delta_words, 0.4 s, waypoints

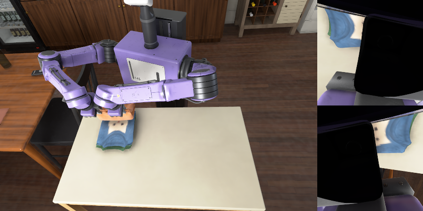R -342 722 602, 2 91 42, -5 42 -91, 7. L -230 722 596, 2 91 42, 5 -42 91, 6. Base. Camera 894, -7 76 64, 100 9 0

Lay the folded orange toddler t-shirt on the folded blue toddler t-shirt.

R left 3 down 61 near 54 tipaway 19 tipright 1 close 7 L left 3 down 62 near 54 tipaway 19 tipright 1 close 6 B500500500
